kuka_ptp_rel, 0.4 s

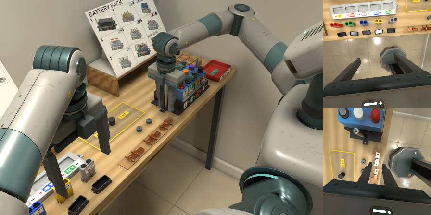R joints 102 44 -97 116 -81 88 -14, 533 -204 107, -1 -1 -100, -100 8 1, 38. L joints 124 56 -92 120 -60 102 -113, 451 288 291, 0 0 -100, 0 -100 0, 128. Torso joints 618. Base. Camera 81 565 803, 41 -67 -62, -85 -53 0

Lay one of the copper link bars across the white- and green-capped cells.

R: PTP_REL {A1 -3.59, A2 -0.17, A3 -1.37, A4 0.31, A5 -4.21, A6 -2.21, A7 0.69}
L: PTP_REL {A1 0.00, A2 0.05, A3 0.00, A4 0.03, A5 -0.01, A6 -0.01, A7 -0.01}
